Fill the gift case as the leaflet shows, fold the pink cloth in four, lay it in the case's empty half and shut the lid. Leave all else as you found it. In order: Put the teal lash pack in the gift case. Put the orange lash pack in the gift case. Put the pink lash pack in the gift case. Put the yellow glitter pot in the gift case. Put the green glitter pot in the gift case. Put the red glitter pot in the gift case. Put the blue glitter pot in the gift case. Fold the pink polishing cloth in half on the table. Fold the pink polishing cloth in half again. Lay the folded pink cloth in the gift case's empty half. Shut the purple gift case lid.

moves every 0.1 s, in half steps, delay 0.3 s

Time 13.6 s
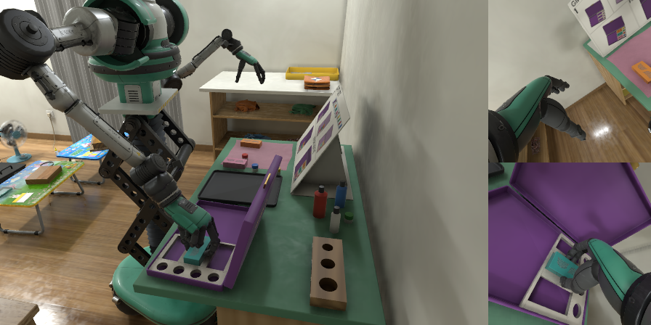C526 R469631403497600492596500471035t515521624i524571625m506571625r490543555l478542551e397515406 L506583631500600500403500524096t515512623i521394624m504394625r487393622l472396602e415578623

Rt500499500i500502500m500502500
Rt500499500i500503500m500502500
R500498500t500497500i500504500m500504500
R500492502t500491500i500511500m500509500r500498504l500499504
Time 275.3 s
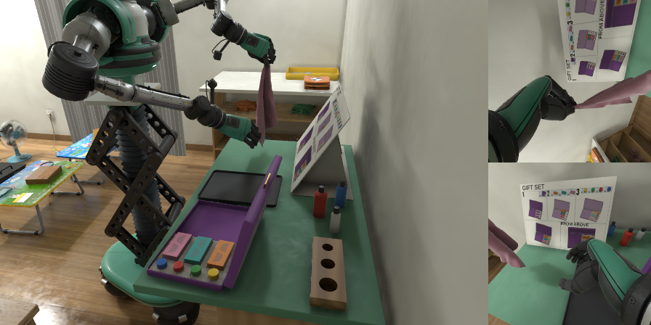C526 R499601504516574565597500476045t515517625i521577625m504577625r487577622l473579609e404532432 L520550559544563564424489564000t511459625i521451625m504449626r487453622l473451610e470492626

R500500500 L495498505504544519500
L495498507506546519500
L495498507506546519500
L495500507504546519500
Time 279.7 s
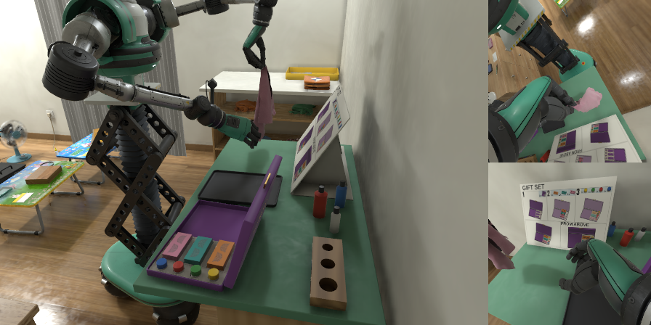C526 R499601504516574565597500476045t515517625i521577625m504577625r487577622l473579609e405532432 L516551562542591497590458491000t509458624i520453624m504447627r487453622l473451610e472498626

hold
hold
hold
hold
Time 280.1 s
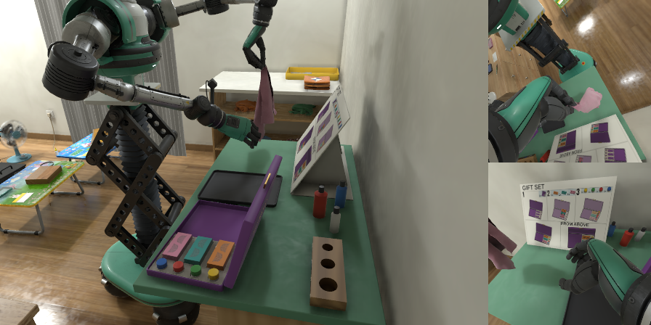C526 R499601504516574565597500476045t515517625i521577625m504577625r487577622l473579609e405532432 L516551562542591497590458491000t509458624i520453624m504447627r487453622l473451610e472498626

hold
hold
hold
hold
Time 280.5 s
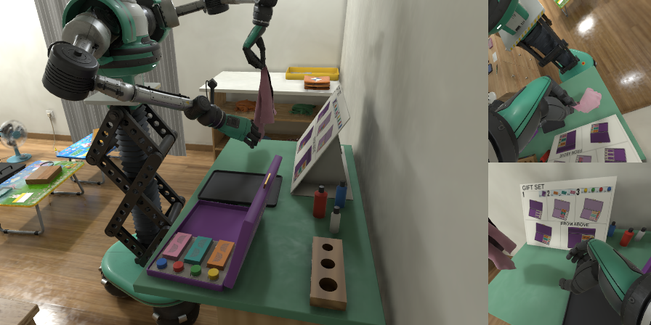C526 R499601504516574565597500476045t515517625i521577625m504577625r487577622l473579609e405532432 L516551562542591497590458491000t509458624i520453624m504447627r487453622l473451610e472498626

hold
hold
hold
hold
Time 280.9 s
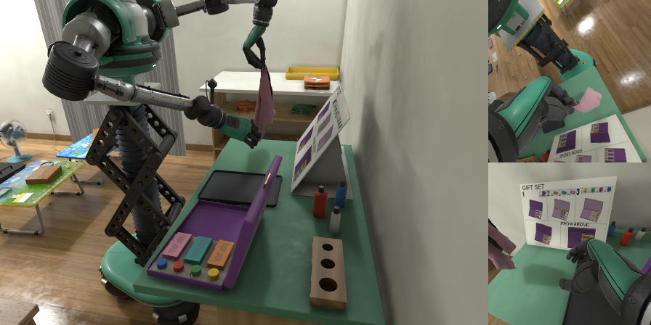C526 R499601504516574565597500476045t515517625i521577625m504577625r487577622l473579609e405532432 L516551562542591497590458491000t509458624i520453624m504447627r487453622l473451610e472498626

R499500504t500502500i500499500r500499500
R496500518504510499500t500503500r500496500l500497500
R491498535507520495500t501508499i500496500m500498500
R490496547509526491500t500502500i500499500m500499500r500498500
R491494553511530489500t500507499i500496500m500498500l500499500e500550516 L500498502
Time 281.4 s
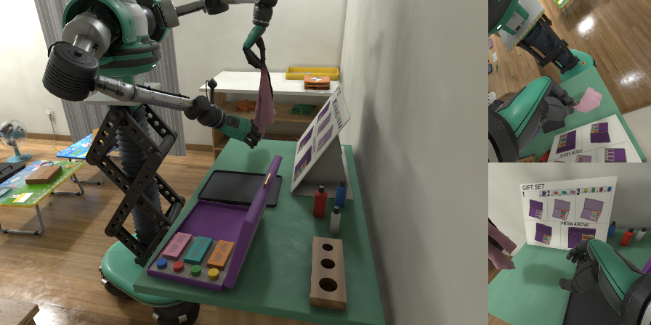C526 R498601505518574565596500473043t515518625i521576625m504577625r487576622l473579609e404533432 L516551562542591497590458491000t509458624i520453624m504447627r487453622l473451610e472498626

R491494555511532489500t500498500i500499500m500498500e503560523
R493492556511532489500 Le498490498
R495494554513530490500i500501500 L500500500
R497494554513530490500
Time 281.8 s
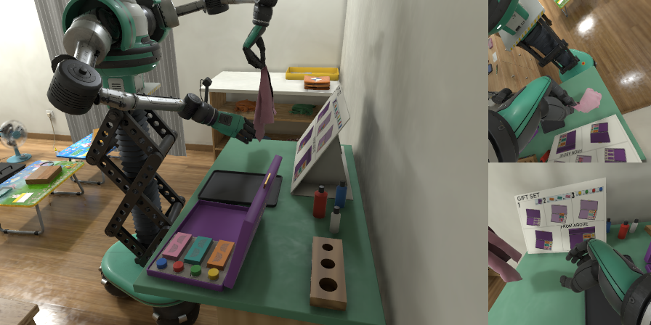C526 R497600516537567565588497453034t515524624i521572625m504574625r487574622l473576609e404544436 L516551562542591497590458491000t509458624i520453624m504447627r487453622l473451610e472498626

R499498554511532489500
R503498555511532489500
R507500555511530491500
R511500554511530491500e513570584
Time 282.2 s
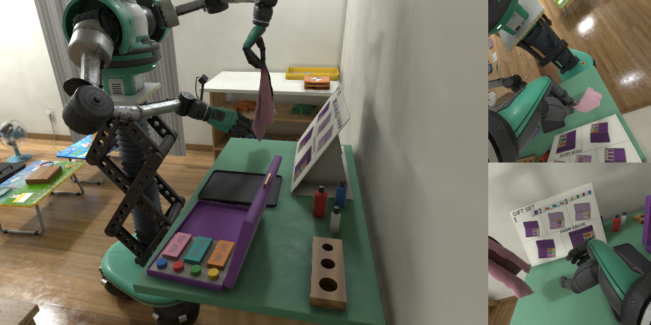C526 R497598528556557560575495434038t515520624i521573625m504573625r487574622l473576609e404562446 L516551562542591497590458491000t509458624i520453624m504447627r487453622l473451610e472497626

R515500552513532490500e517562589
R518498551511530489500
R516498544509526491500
R514500536509520495500
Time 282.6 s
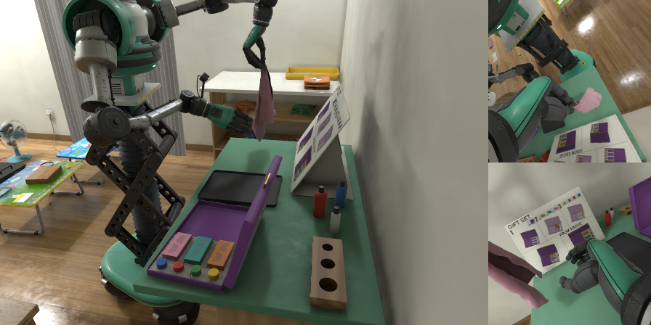C526 R500598539573547549557498418038t515520624i521573625m504573625r487574622l473576609e406577464 L516551562542591497590458491000t509458624i520453624m504447627r487453622l473451610e472497626

R505500521504512497500
hold
R500500500
hold
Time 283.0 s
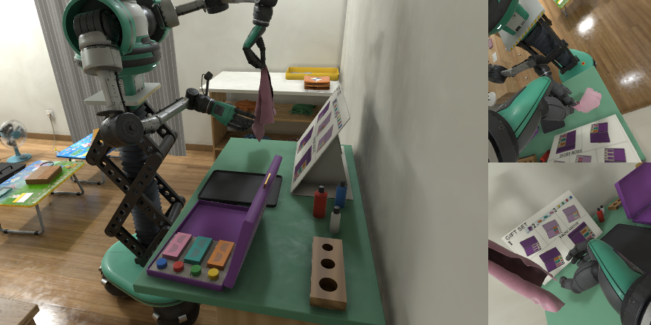C526 R503597546582541540544500410038t515520624i521573625m504573625r487574622l473576609e408584479 L516551562542591497590458491000t509458624i520453624m504447627r487453622l473451610e472497626

hold
hold
hold
hold
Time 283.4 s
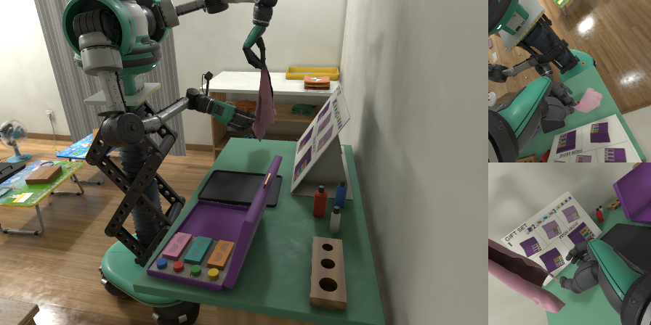C526 R503597546582541540544500410038t515520624i521573625m504573625r487574622l473576609e408584479 L516551562542591497590458491000t509458624i520453624m504447627r487453622l473451610e472497626

hold
hold
hold
hold
hold
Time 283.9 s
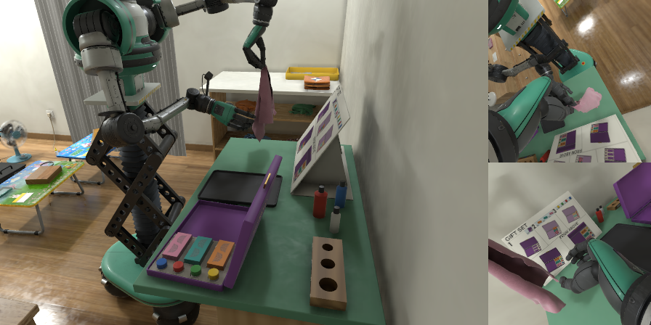C526 R503597546582541540544500410038t515520624i521573625m504573625r487574622l473576609e408584479 L516551562542591497590458491000t509458624i520453624m504447627r487453622l473451610e472497626

hold
hold
hold
R512506514
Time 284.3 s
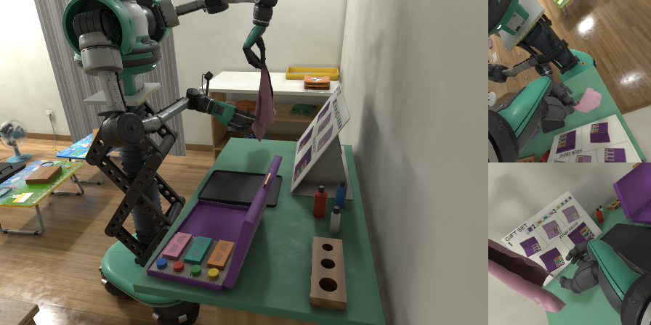C526 R503597546582541540544500410038t515520624i521573625m504573625r487574622l473576609e408584479 L516551562542591497590458491000t509458624i520453624m504447627r487453622l473451610e472497626

R529514528
R542520534
R549522530e536500537
R545520524e534496531
R536516517
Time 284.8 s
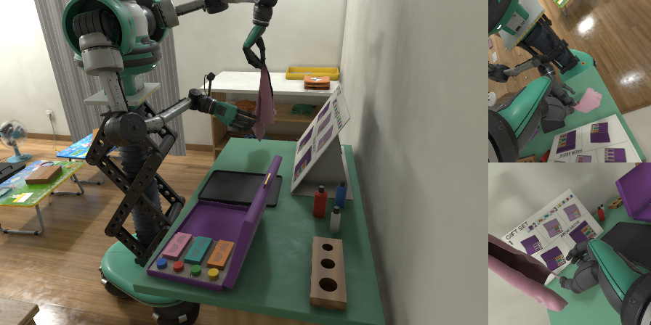C526 R507599550582541540544500410038t515520624i521573625m504573625r487574622l473576609e412585485 L516551562542591497590458491000t509458624i520453624m504447627r487453622l473451610e472497626

R523510511
R513506506
hold
R500500500
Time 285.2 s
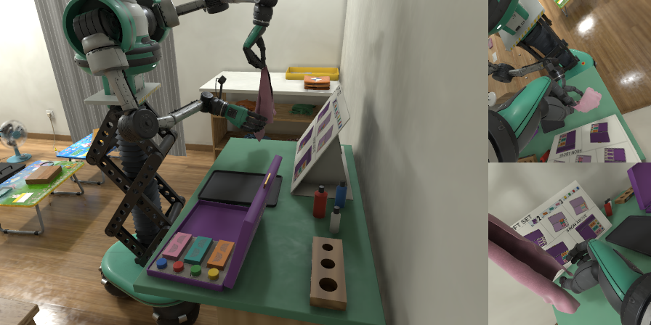C526 R516603555582541540544500410038t515520624i521573625m504573625r487574622l473576609e418584491 L516551562542591497590458491000t509458624i520453624m504447627r487453622l473451610e472497626

hold
hold
hold
hold
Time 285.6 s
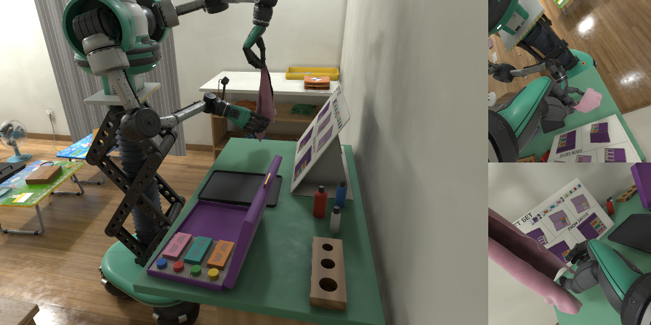C526 R517604556582541540544500410038t515520624i521573625m504573625r487574622l473576609e418584491 L516551562542591497590458491000t509458624i520453624m504447627r487453622l473451610e472497626

R498500500
hold
hold
hold
Rt500505500i500495500m500495500r500495500l500495500
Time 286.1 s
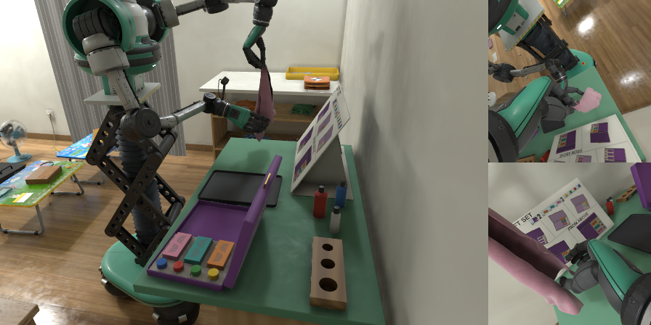C526 R517604556582541540544500410038t515520624i521573625m504573625r487574622l473576609e418584491 L516551562542591497590458491000t509458624i520453624m504447627r487453622l473451610e472497626

hold
Ri500495500m500495500r500495500l500495500
Rt500504500i500495500m500495500r500495500l500495500
Ri500495500m500495500r500495500l500495500
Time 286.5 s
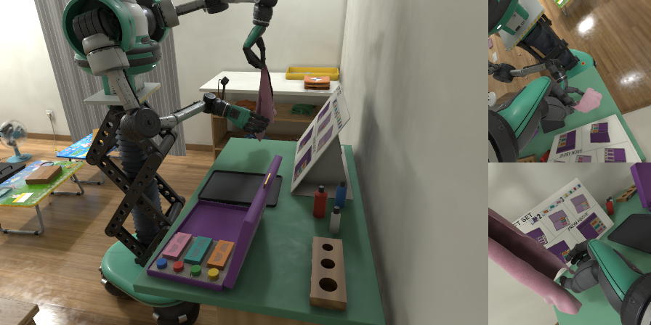C526 R517604556582541540544500410031t515524624i521570625m504570625r487570622l473572609e418584491 L516551562542591497590458491000t509458624i520453624m504447627r487453622l473451610e472497626

Rt500504500i500495500m500495500r500495500l500495500
Rt500504500i500494500m500495500r500495500l500495500
Rt500504500i500494500m500495500r500495500l500495500
Rt500504500i500494500m500495500r500495500l500495500
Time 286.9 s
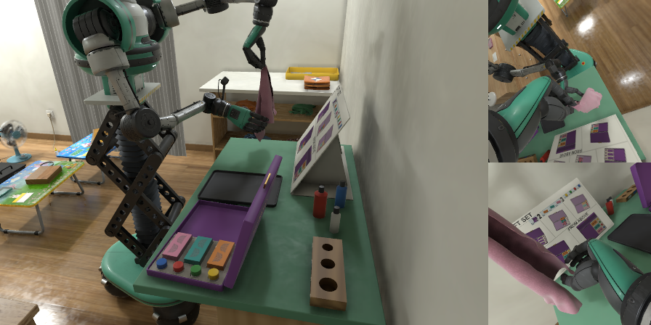C526 R517604556582541540544500410021t515528624i521564626m504564625r487564622l472566609e418584491 L516551562542591497590458491000t509458624i520453624m504447627r487453622l473451610e472497626

Rt500504500i500494500m500495500r500494500l500495500
Rt499504500i500494500m500495500r500494500l500495500
Rt499504500i500494500m500495500r500494500l500495500
Rt500505500i500493499m500495500r500494500l500495500
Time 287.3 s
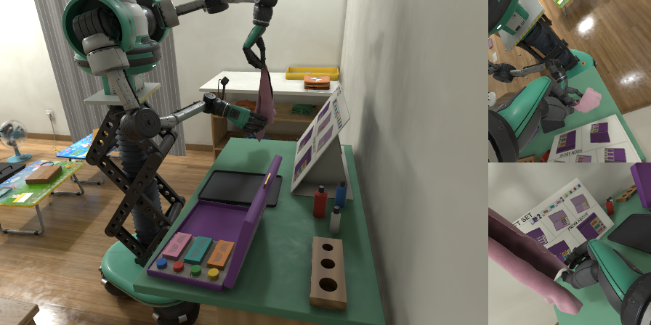C526 R517604556582541540544500410009t516533624i521556626m504557625r487557622l472560609e418584491 L516551562542591497590458491000t509458624i520453624m504447627r487453622l473451610e472497626

Rt500505500i500494498m500495500r500494500l500495500
Rt500505500m500495500l500494500
Rt500507500m500496500
Rt501507498i500497499m500499499
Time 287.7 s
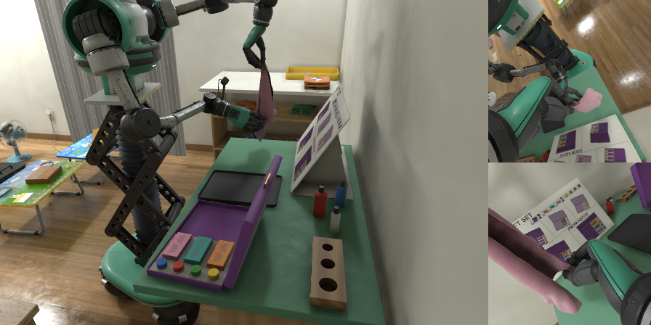C526 R517604556582541540544500410000t515537625i521549625m504551626r487550622l472553609e418584491 L516551562542591497590458491000t509458624i520453624m504447627r487453622l473451610e472497626

Rt502514495i499494498m500497498
Rt503521492i498491496m501495497
Rt503522492i498490496m501494498
hold
hold
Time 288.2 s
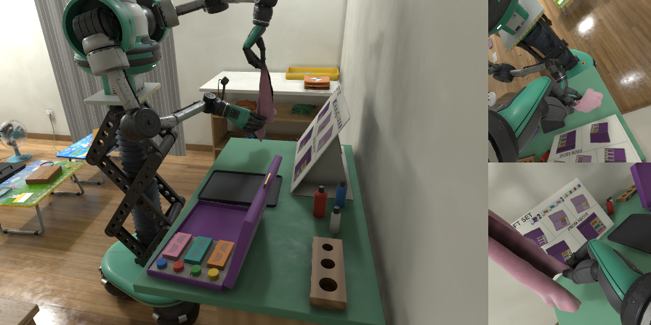C526 R517604556582541540544500410000t513538625i520548625m504548625r487548622l472549609e418584491 L516551562542591497590458491000t509458624i520453624m504447627r487453622l473451610e472497626

Rm500495497
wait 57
R497494494498496502500 L500500502498502500500
R496490485493492505500 L499500504
R495486479489488507500 L497500506496502501500
R493484475487486506500 L497500508494504501500
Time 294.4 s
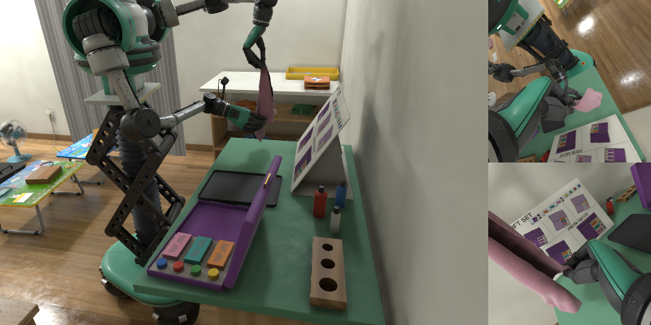C526 R517604555581542540545499411000t513539625i520548625m504548625r487547622l472549609e418584490 L516552562542591496590458490000t509458624i520453624m504447627r487453622l473451610e472497626

R492480471485484506500 L499502510492504499500
R490478466485484508500 L499504510492504499500
R489474462483482508500e502476438 L497506510490504501500
R487472458481480508500e503468432 L497506510490504501500
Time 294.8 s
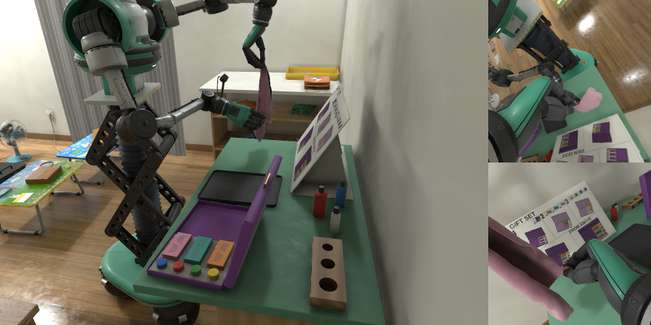C526 R515601550575550544554493416000t513539625i520548625m504548625r487547622l472549609e417582481 L516552564542590492590457490000t509458624i520453624m504447627r487453622l473451610e471498630

R487466456481478510500 L498508512490504501500
R488462454480478512500 L498510512490506501500
R486460454480478512500 L498514512490506501500
R486456456479478509500 L498514514490506501500
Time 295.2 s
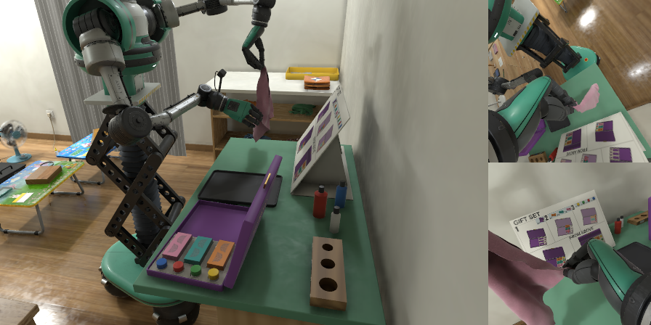C526 R512595541565561546566487426000t513539625i520548625m504548625r487547622l472549609e417576467 L516553565542589484590457490000t509458624i520453624m504447627r487453622l473451610e470500635

R487452458479478509500 L496516514490506501500
R489452462478476511500e507438442 L498518514488504498500
R488454468478478511500e511438449 L498520512488504498500
R489456472480478512500e507446461 L498522512490506501500
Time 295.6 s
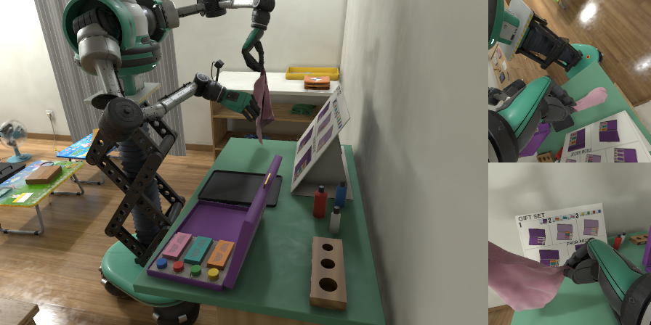C526 R509586531552572545578482440000t513540625i520548625m504548626r487547622l472549609e417565454 L515556568540588475589456490000t509458624i520453624m504447627r487453622l473451610e469503641

R491458479481478510500e504454468 L498522512490506501500
R492462483481480510500e507458477 L498522512490504501500
R493468489483482510500e510464483 L496522512492504501500
R495472491485482508500 L497522510492504499500
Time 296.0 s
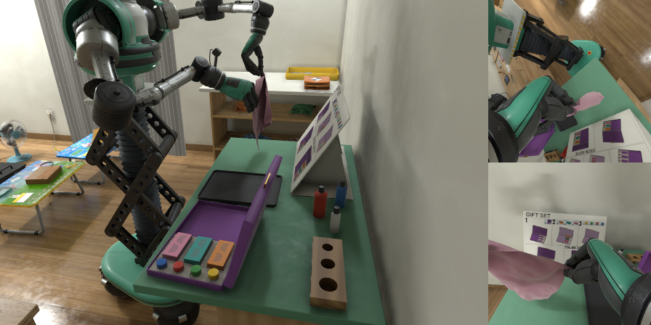C526 R506577525538583541588480457000t513540625i520548625m504548626r487547622l472549609e419553444 L515561570540585466589455490000t510458624i520453625m504447627r487453622l473451610e467507646

R495480493485484508500 L499522510492504499500t507483494
R497482496487486506500 L499518508494504499500
R499486496489488507500 L499518506494502501500
R499490496491490505500 L499514506496502501500
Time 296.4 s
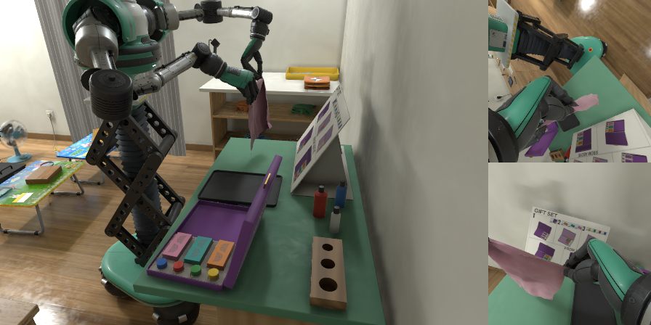C526 R504572523528590534594482472000t513540625i520548625m504548626r487547622l472549609e421547442 L514566572539583460588454490000t510458624i520453625m504447627r487453622l473451610e465510650

R498494498494494503500 L499508506
hold
hold
hold
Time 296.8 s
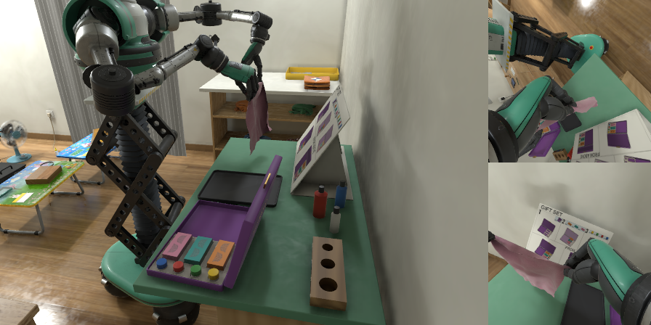C526 R504570522522593530597483480000t513540625i520549625m504548626r487547622l472549609e422545441 L514569573537582456588454490000t509457624i520453625m504447627r487453622l473451610e464512651

hold
hold
hold
hold
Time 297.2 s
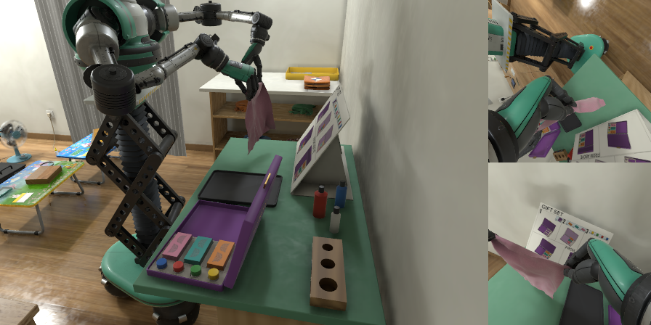C526 R504569522522593530597483480000t513540625i520549625m504548626r487547622l472549609e423545442 L514569573537582456588454490000t509457624i520453625m504447627r487453622l473451610e464512652

hold
hold
hold
hold
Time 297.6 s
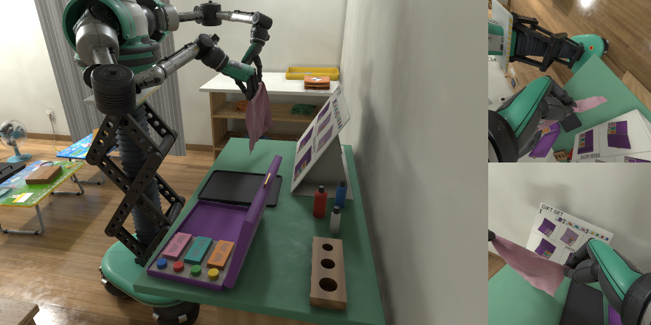C526 R504569522522593530597483480000t513540625i520549625m504548626r487547622l472549609e423545442 L514569573537582456588454490000t509457624i520453625m504447627r487453622l473451610e464512652

hold
hold
hold
hold
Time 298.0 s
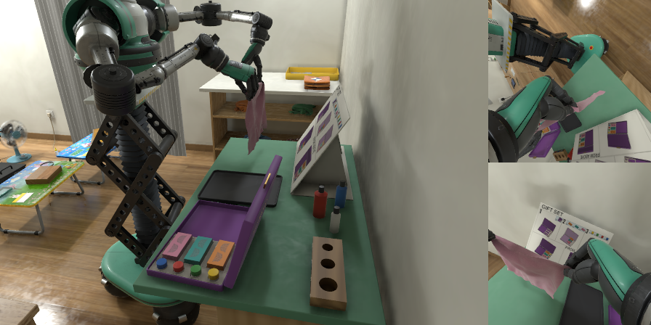C526 R504569522522593530597483480000t513540625i520549625m504548626r487547622l472549609e423545442 L514569573537582456588454490000t509457624i520453625m504447627r487453622l473451610e464512652

hold
hold
hold
hold
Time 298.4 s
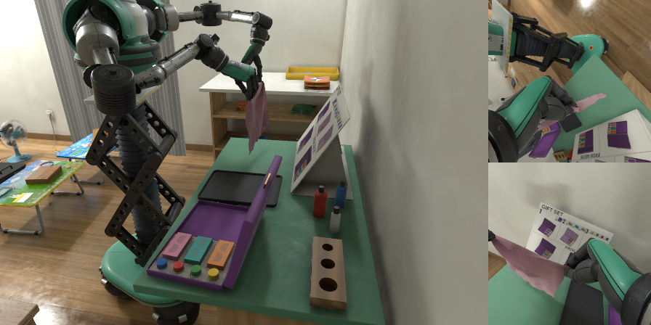C526 R504569522522593530597483480000t513540625i520549625m504548626r487547622l472549609e423545442 L514569573537582456588454490000t509457624i520453625m504447627r487453622l473451610e464512652

hold
hold
hold
hold
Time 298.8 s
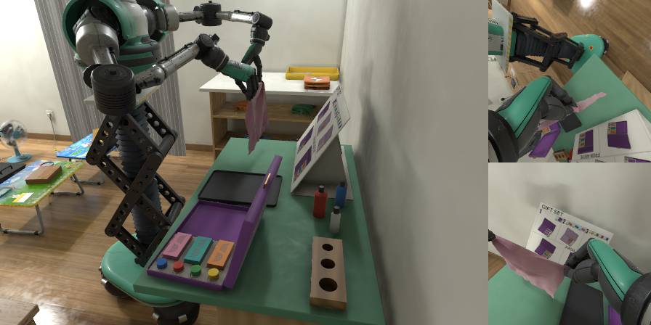C526 R504569522522593530597483480000t513540625i520549625m504548626r487547622l472549609e423545442 L514569573537582456588454490000t509457624i520453625m504447627r487453622l473451610e464512652

hold
hold
hold
hold
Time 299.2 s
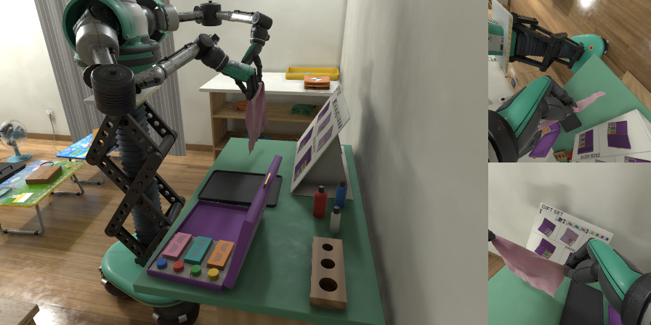C526 R504569522522593530597483480000t513540625i520549625m504548626r487547622l472549609e423545442 L514569573537582456588454490000t509457624i520453625m504447627r487453622l473451610e464512652

hold
hold
hold
R481510506 L483508506500498500500
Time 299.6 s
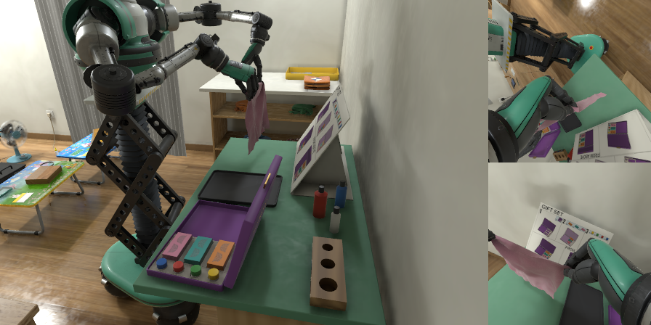C526 R504569522522593530597483480000t513540625i520549625m504548626r487547622l472549609e423545442 L514569573537582456588454490000t509457624i520453625m504447627r487453622l473451610e464512652

R464520512 L464518512498496502500
R456522516 L454522516498496502500
R453522518 L452522516500496502500e478504531
R455524518 L454524516500496502500e478504529
R460528515 L458526513500496502500e478506527
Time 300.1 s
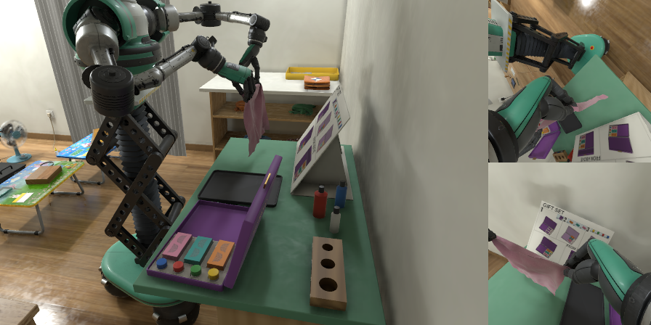C526 R499572524522593530597483480000t513540625i520549625m504548626r487547622l472549609e420546441 L509572574538582456589455492000t509457624i520453625m504447627r487453622l473451610e461514656

R470534510 L470532510e483508520
R485538506 L485538506502498502500
R502542502 L502542500504498502500
R516540498 L517540496504498501500
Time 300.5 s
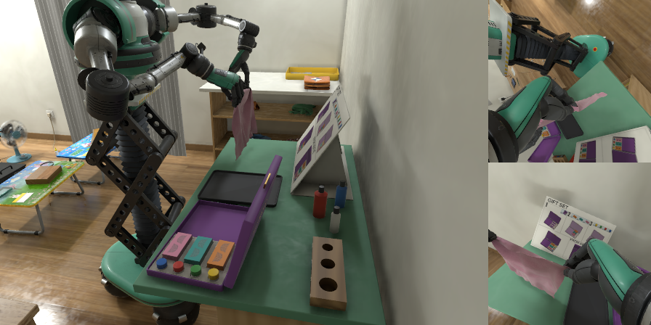C526 R490578527522593530596483480000t513540625i520549625m504548626r487547622l472549609e417548441 L500577577538582457589455494000t509457624i520453625m504447627r487453622l473451610e457515662

R529538494 L529536494504498499500
R537534491498500500500 L535534492504498499500
R542530489496502499500 L539530491504496501500
R543526491494502501500 L541528491504496499500
